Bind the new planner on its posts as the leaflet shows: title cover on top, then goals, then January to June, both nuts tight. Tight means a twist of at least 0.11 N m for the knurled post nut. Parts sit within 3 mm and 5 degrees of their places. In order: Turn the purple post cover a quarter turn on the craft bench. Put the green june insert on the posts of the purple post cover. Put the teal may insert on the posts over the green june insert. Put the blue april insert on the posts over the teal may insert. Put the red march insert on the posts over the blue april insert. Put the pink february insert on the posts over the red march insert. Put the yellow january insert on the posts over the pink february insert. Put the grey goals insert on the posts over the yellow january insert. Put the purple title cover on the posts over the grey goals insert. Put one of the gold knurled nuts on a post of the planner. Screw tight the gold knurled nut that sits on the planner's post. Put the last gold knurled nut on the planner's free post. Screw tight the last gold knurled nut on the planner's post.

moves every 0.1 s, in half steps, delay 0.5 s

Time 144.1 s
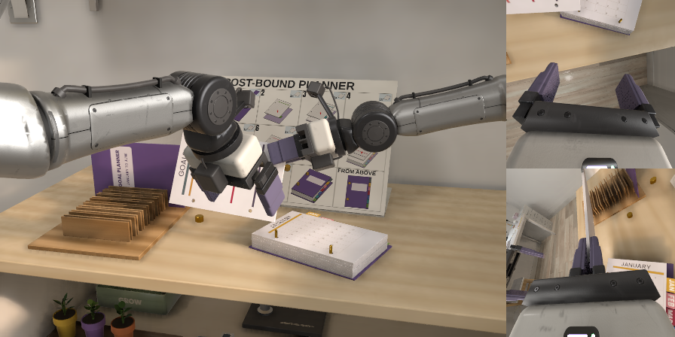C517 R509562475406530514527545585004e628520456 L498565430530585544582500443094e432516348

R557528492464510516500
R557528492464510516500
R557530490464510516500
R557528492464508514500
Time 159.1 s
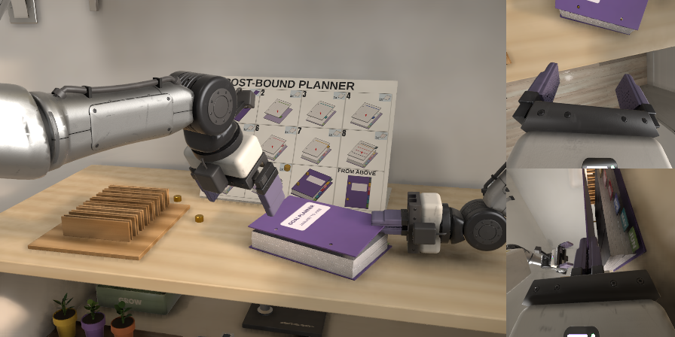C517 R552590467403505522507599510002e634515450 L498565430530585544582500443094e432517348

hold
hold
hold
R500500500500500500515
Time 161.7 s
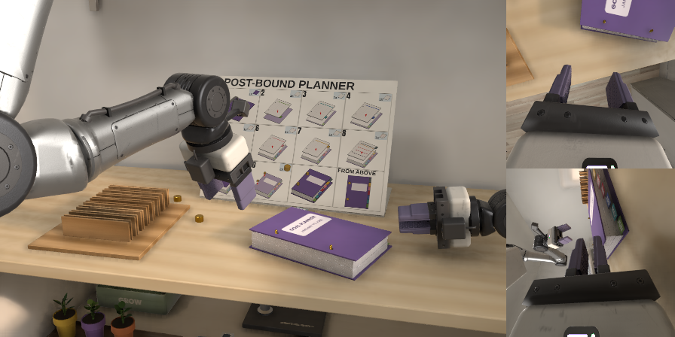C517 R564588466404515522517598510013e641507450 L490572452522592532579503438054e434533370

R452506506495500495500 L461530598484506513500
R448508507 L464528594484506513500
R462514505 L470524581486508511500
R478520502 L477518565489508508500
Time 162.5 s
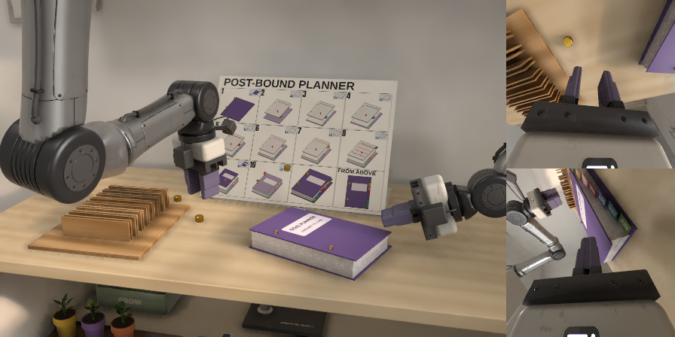C517 R556589467408533520532594493000e642504452 L475585493505600506572501430030e436544417

hold
hold
hold
L500510500
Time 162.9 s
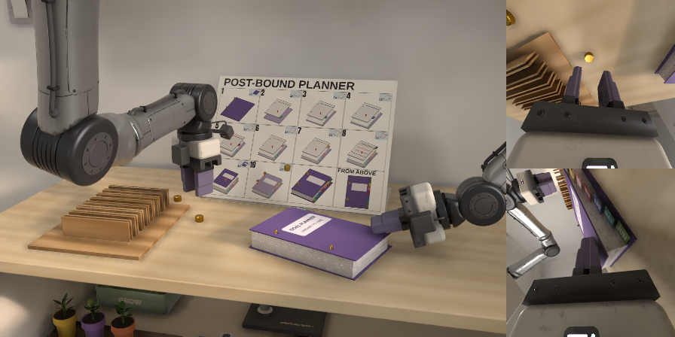C517 R553592468408533520532595493000e639509452 L472587503500600500569500428030e437542429

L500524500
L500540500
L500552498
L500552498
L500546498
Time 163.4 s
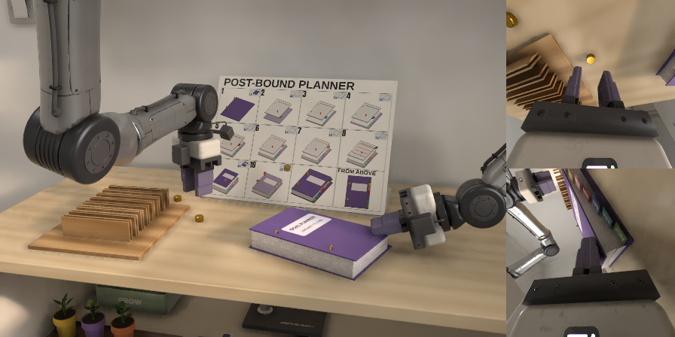C517 R553593468407532520532595493000e639509452 L472588504500600500570500428030e437542430

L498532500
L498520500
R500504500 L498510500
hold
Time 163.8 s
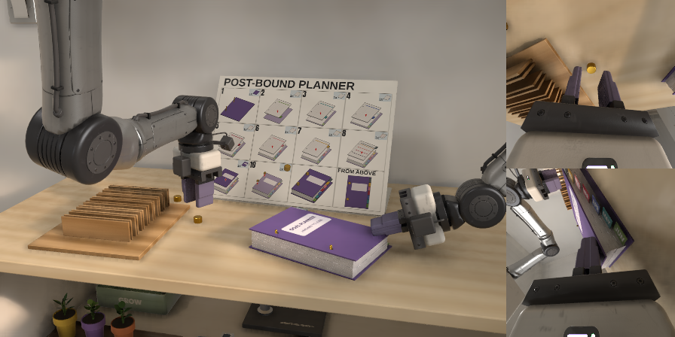C517 R553593468407532520532595493000e639509453 L472595504500600500570500428030e438542430

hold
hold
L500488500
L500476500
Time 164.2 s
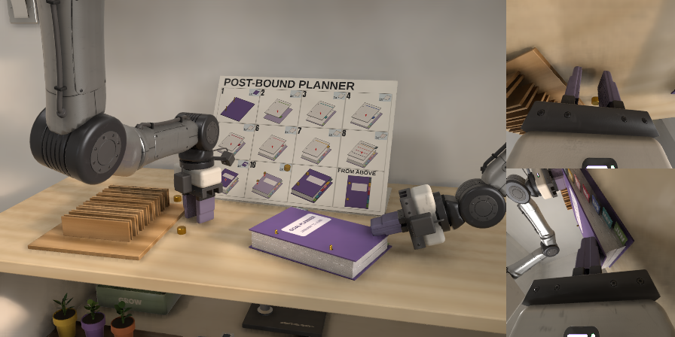C517 R553593468407532520532595493000e639509453 L472602504500600500570500428030e439542430

L498456500
L498446500
L500444500
L502454500
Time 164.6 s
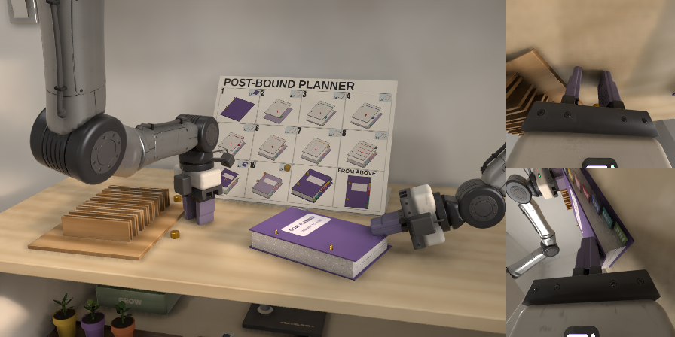C517 R553593468407532520532595493000e639509453 L472603504500600500570500428030e439542430

L500466500
L500480500
L500490500
hold
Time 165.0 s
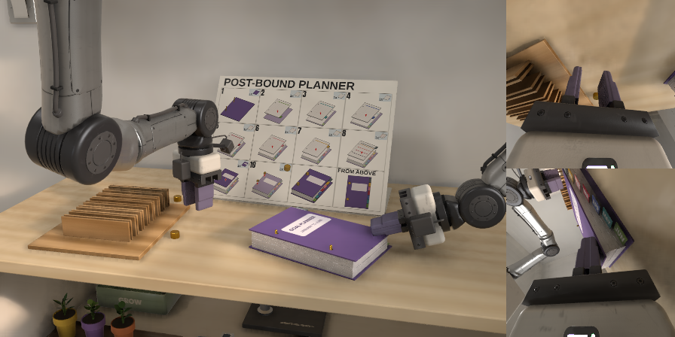C517 R553593468407532520531595493000e639509453 L471594504500600500570500428030e438542429

hold
hold
hold
L494500489500530500500
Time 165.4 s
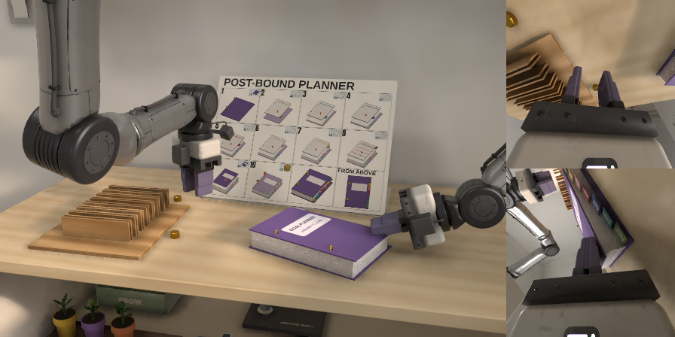C517 R553593468407532520532595493000e639509453 L472588504500600500570500428030e437542430

L488500476500560500500
L476500457500576500500
L474500446500576498500
L473502442500574498500
L477502451500570500500
L484500466500546500500
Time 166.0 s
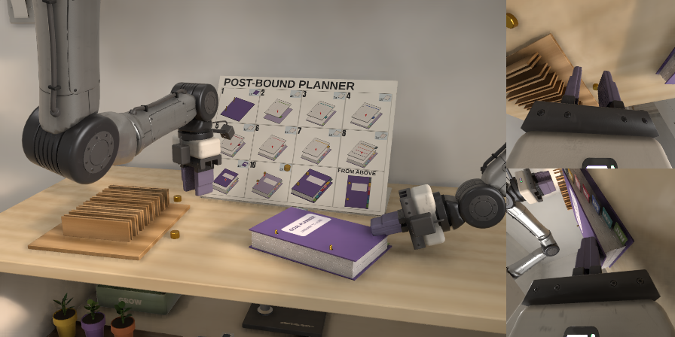C517 R553593468407532520531595493000e639509452 L472587503500600500565500424030e436542430

L490498479
R500504500
hold
hold
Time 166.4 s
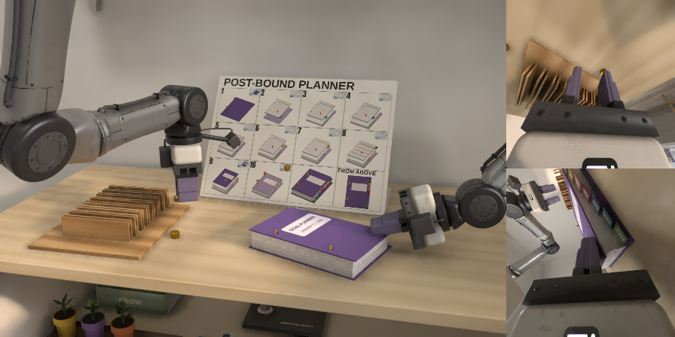C517 R553593468407532520532595493000e639509453 L467587493500600500517500401030e421538425

hold
hold
L498510490
L497520482
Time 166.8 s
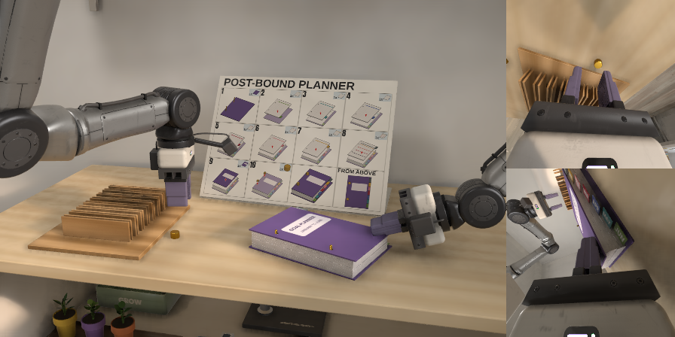C517 R553593468407532520532595493000e639509453 L464587488500600500496500400030e415536423

L496540476
L495552483
L498556486
L499550494
L500536500
L498522500e511504496
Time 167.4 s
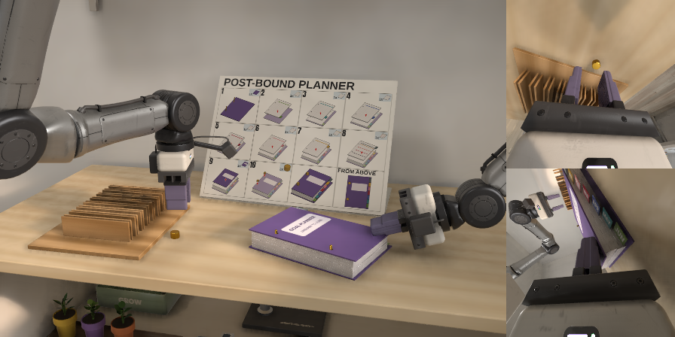C517 R553593468407532520532595493000e639509453 L464589487500600500497500400030e415536422

L498510500
hold
hold
hold
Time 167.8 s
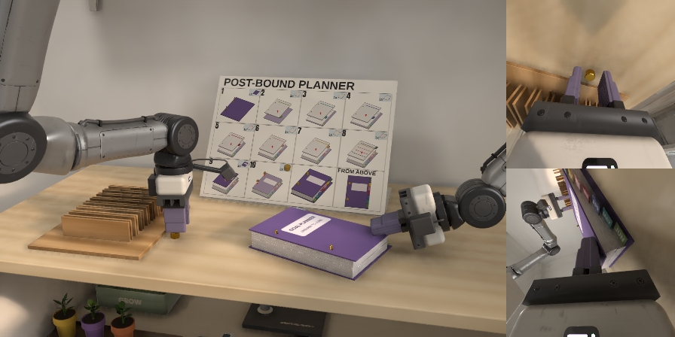C517 R553593468407532520532595493000e639509453 L463600484500600500497500400030e416537419

L500500500500500500470
hold
hold
hold
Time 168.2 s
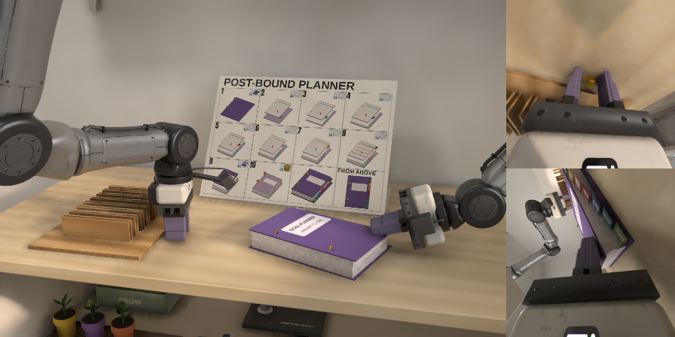C517 R553593468407532520531595493000e639509453 L463603484500600500497500400030e417538419

hold
hold
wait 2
Le491496508
Le477488520
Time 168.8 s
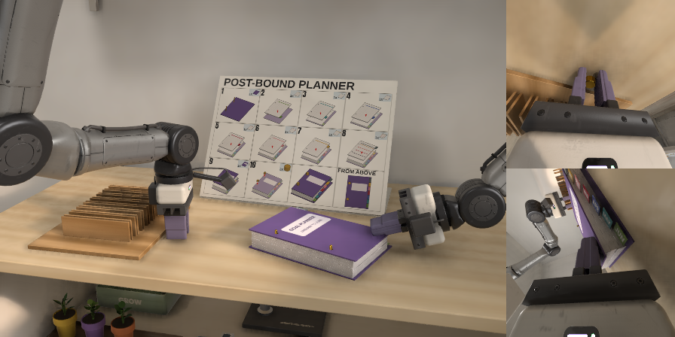C517 R553593468407532520531595493000e639509453 L463603484500600500497500400017e417538419

Le467482532
Le464478537
Le466478538
L500488500
L500474500e482488513
L502446498500476500500
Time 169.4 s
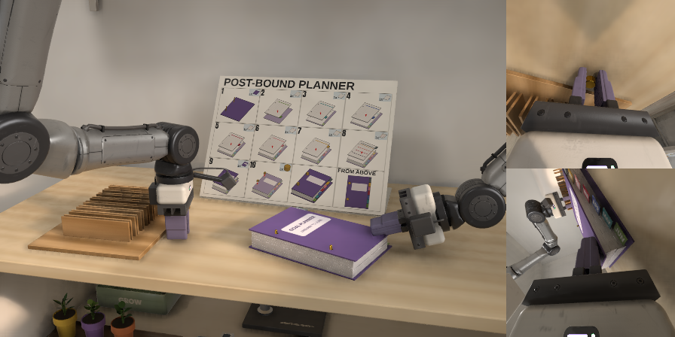C517 R553593468407532520531595493000e639509453 L463603484500600500497500400017e415537421

L502420498500444500500
L528422485500422500500
L560446471500416500500
L590474460498414500500
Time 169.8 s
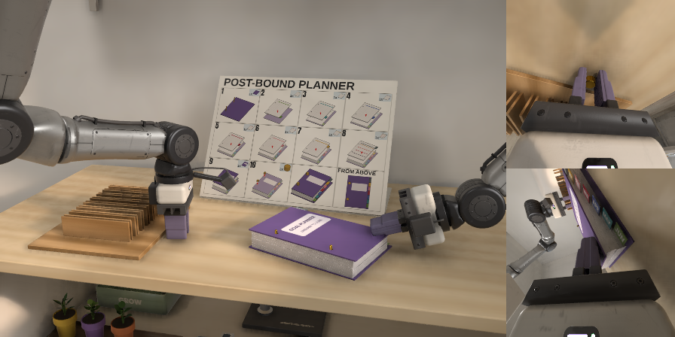C517 R553593468407532520531595493000e639509453 L463602484500600500497500400017e409533427

L600492454498414500500
L601500452500416500500
L601502452500416500500
L601502452500416500500
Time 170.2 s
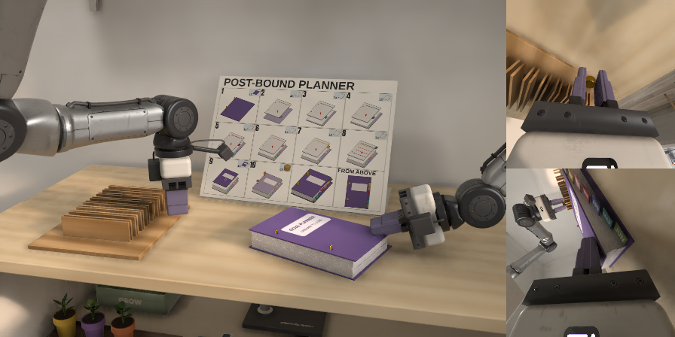C517 R553593468407532520532595493000e639509453 L465589483500600500529500404017e409533424

L601502452500416502500
L601502452500416502500
L601500452500416500500
L598500454500416500500
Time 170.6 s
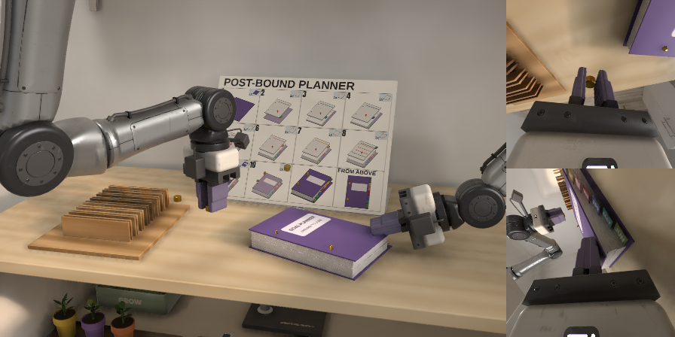C517 R553593468407532520531595493000e639509452 L484586474500600500578500437017e428542414

L595502453500416500500
L582502461502416500500e591470451
L567500466502416500500e558478473
L545500480500438500500e527490491
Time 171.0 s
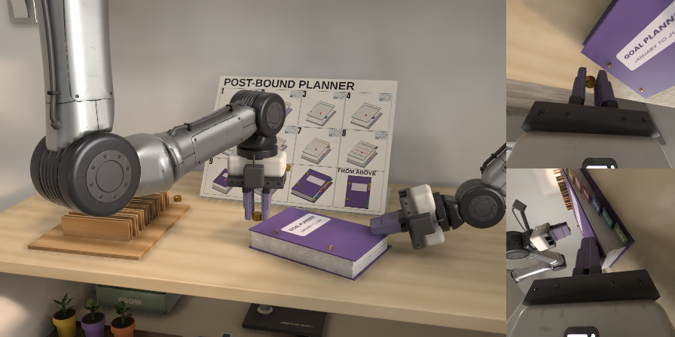C517 R553593468407532520531595493000e639509452 L505586464500600500600500492017e453544401

L526500487e512496500
L511500494500494500500e504500499
L507500495
L506500497
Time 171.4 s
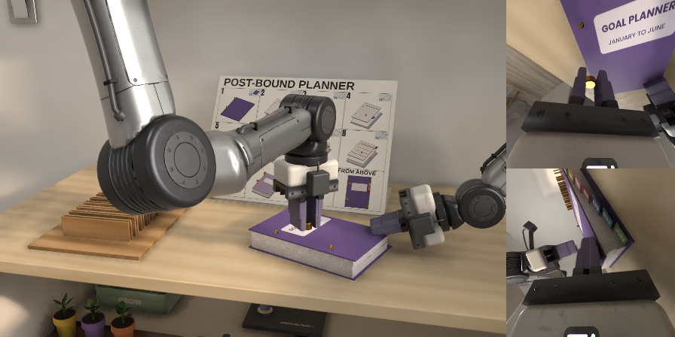C517 R553593468407532520531595493000e639509452 L524586455500600500587500550017e476539389

hold
hold
hold
hold
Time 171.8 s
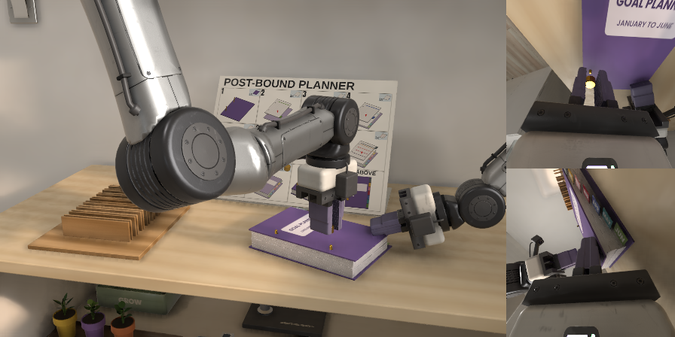C517 R553593468407532520531595493000e639509452 L530586452500600500570500572017e480538387

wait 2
L502512500
L502524498
L500528498
L500524498
L500518500
L500512500
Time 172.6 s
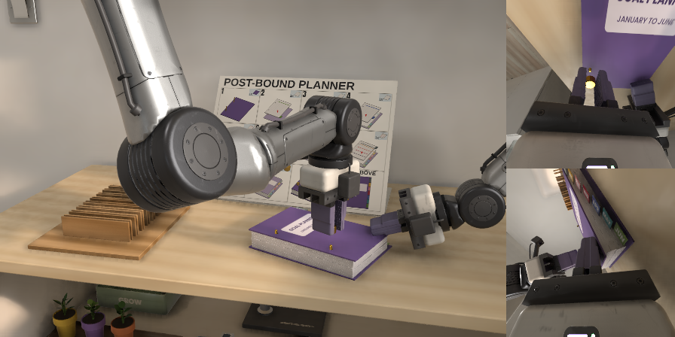C517 R553593468407532520531595493000e639509452 L531586451500600500570500571017e480538387

L500508500
L500506500
L500504500
L500502500
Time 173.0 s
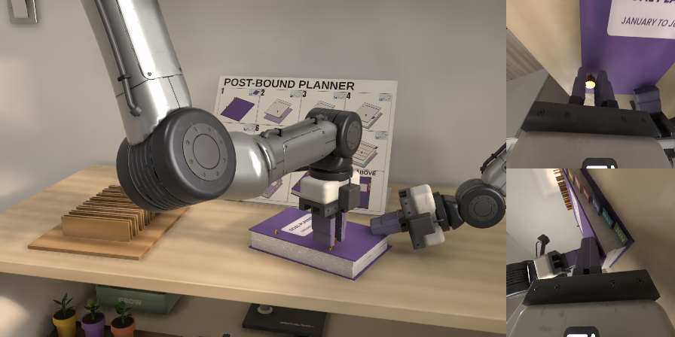C517 R553593468407532520531595493000e639509452 L531592451500600500570500571017e480538388

hold
hold
L502502502500546500500
L505502503500592500500e448524550
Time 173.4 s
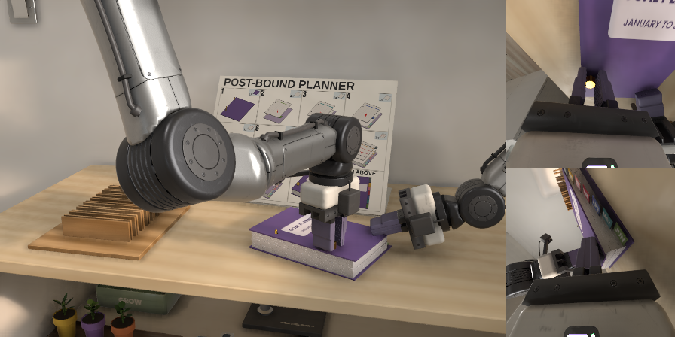C517 R553593468407532520531595493000e639509452 L531593451500600500570500571017e480538388

L505502503500616500500
L504500501500618500500
L506500501500620500500
L506500499500620500500e448514576
L504500499500618500500
L504500497500610500500
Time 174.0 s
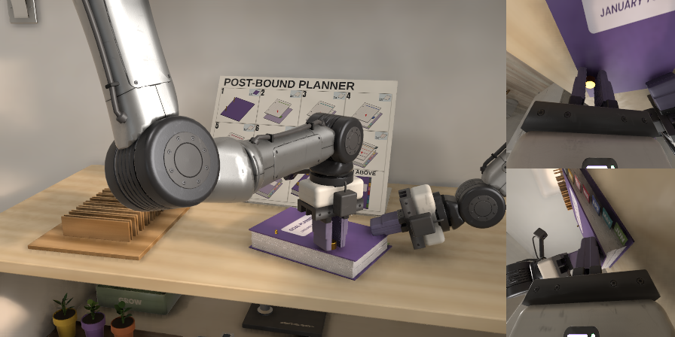C517 R553593468407532520532595493000e639509453 L532593451500600500592500538017e475540393

L502500500500572500500
L500500500500532500500
hold
hold
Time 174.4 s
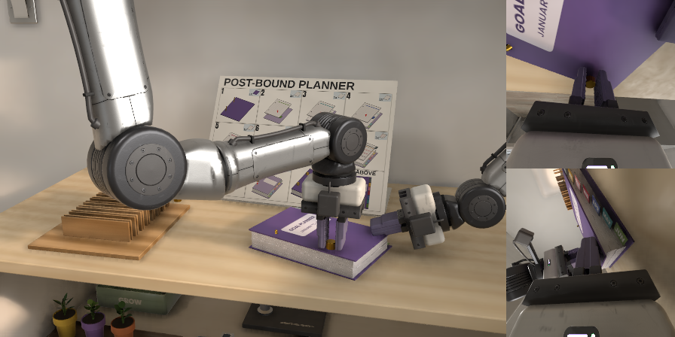C517 R553593468407532520531595493000e639509453 L533593451500600500591500458017e464544407

L498500500500500500514
L498500500500500500504
hold
hold
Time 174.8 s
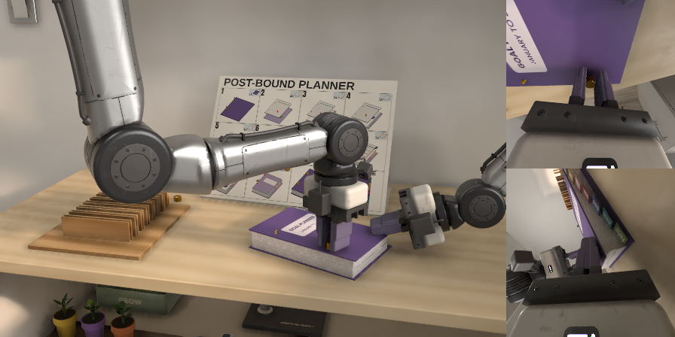C517 R553593468407532520531595493000e639509453 L533593451500600500565500424017e459545416

hold
hold
hold
hold
L507500507500496500500
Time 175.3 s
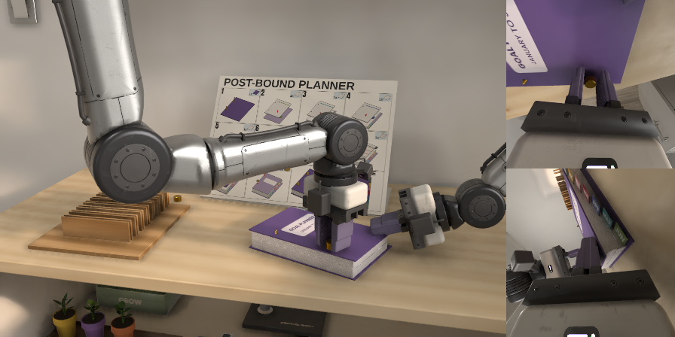C517 R553593468407532520531595493000e639509453 L533593451500600500565500424028e459545417

L512500512500492500500
L511500514500490500500
L499500508500490500500
L489500494500490500500
L476500482500490500500
L469500473500490500500
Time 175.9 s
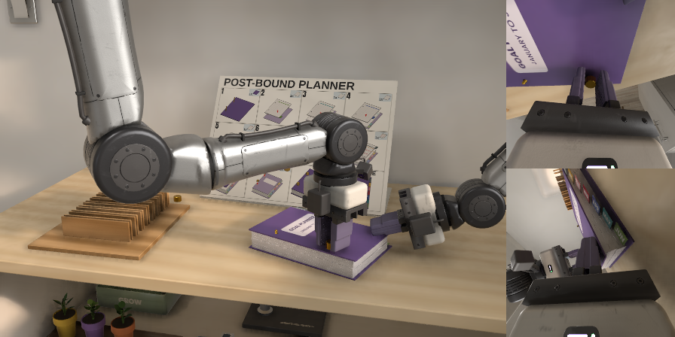C517 R553593468407532520531595493000e639509453 L533593452500600500565500424021e459545417

L470502471500490500500
L486502478500492502500
L500500488500492502500
L515500505500490500500
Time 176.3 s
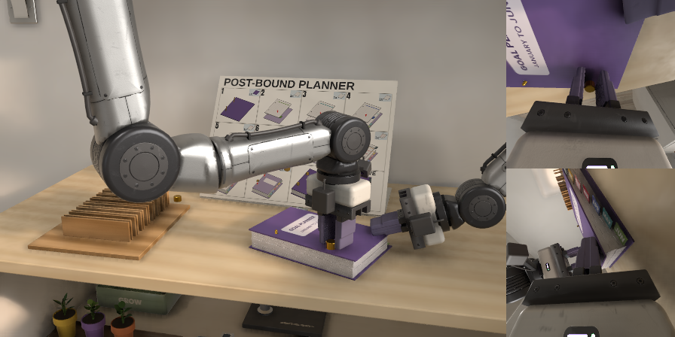C517 R553593468407532520531595493000e639509452 L535593453500600500571500429021e461544416

L522500521500490500500
L526500530500490500500
L524500530500490500500
L512500522500490500500
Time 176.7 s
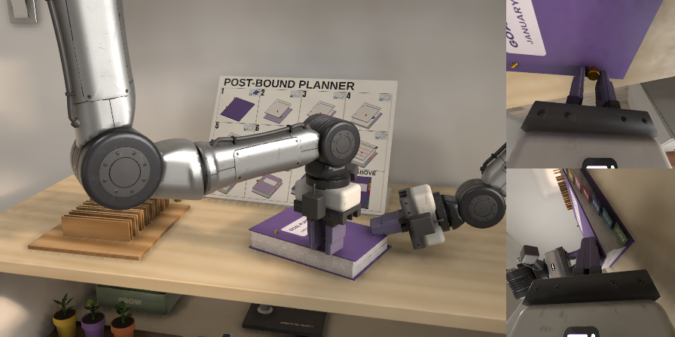C517 R553593468407532520531595493000e639509453 L530593448500600500575500434021e457545411

L498498513500490500500
L484500493500492500500
L477500476500492500500e476502480
L476502466500490500500e473502472
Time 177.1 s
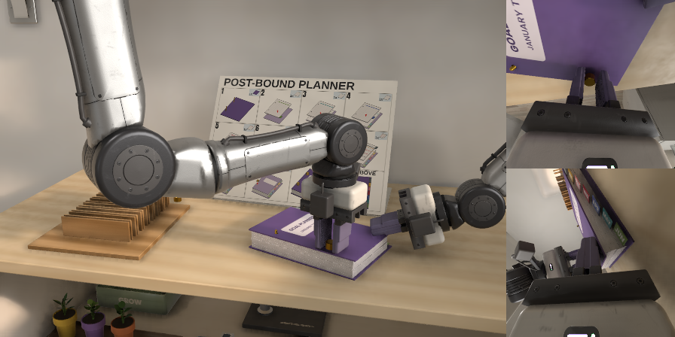C517 R553593468407532520531595493000e639509453 L533593451500600500580500440021e461544412

L480502465500490500500
L491502473500490500500
L504500487500490500500
L516500509500490500500
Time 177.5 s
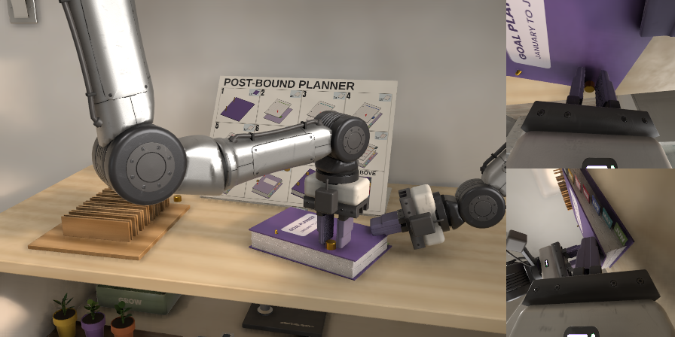C517 R553593468407532520531595493000e639509452 L534593454500600500584500445021e463544412

L517500525500492500500
L520500535500492500500
L518500535500490500500
L506500525500490500500
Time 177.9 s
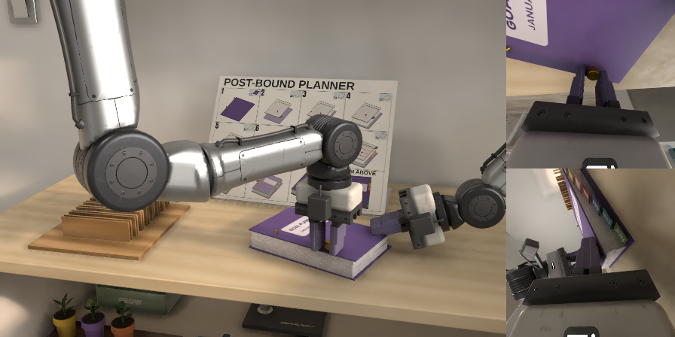C517 R553593468407532520531595493000e639509453 L530593447500600500587500451021e459545407

L496498511500490498500
L486500490500490500500
L485500472500490500500
L485502460500492500500
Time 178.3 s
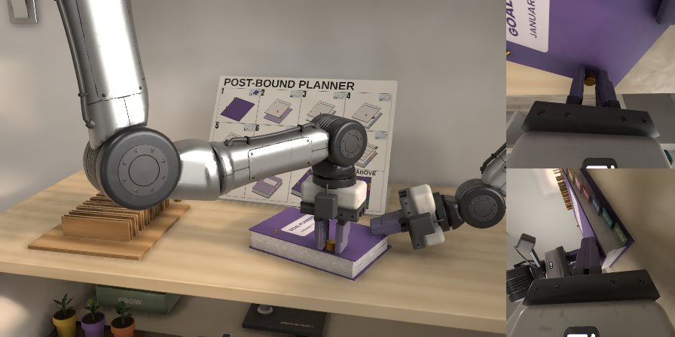C517 R553593468407532520531595493000e639509453 L533594451500600500590500457021e463544409

L487502462500492500500
L497502474500490500500
L506500491500490500500
L512500512500490500500
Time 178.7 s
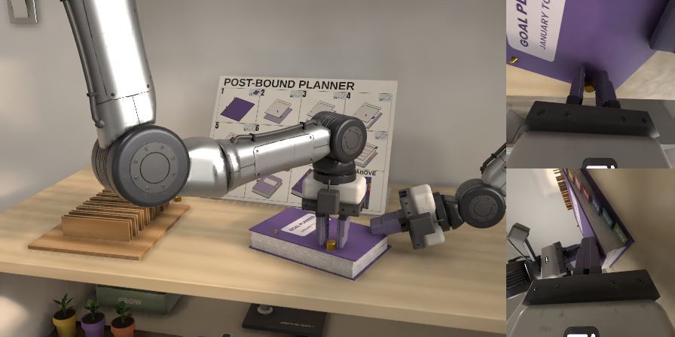C517 R553593468407532520531595493000e639509452 L533593454500600500593500464021e465544409

L511500528500490500500
L513500538500492500500
L511498537500492500500
L503498526500490500500
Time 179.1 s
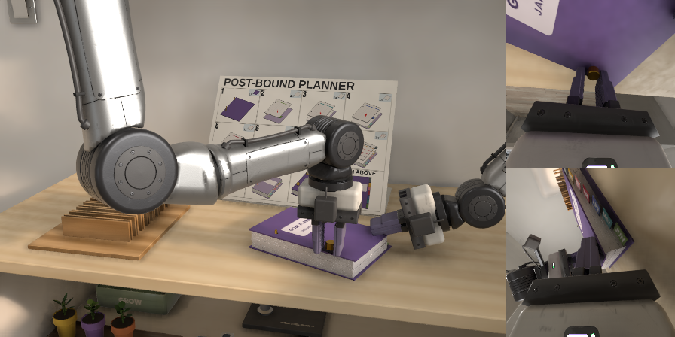C517 R553593468407532520531595493000e639509453 L531594447500600500595500470021e462544402

L494498509500490500500
L490500488500490500500
L490502469500490500500
L493502461500490500500e487500470
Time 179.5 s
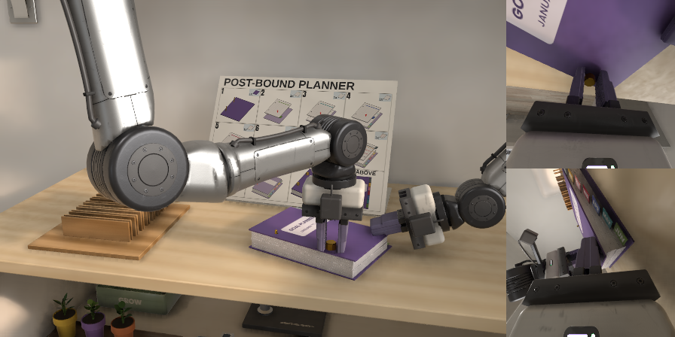C517 R553593468407532520531595493000e639509453 L533594451500600500597500477021e466544404

L495502462500492500500
L502500477500492500500
L508500490500490500500
L511500514500490500500
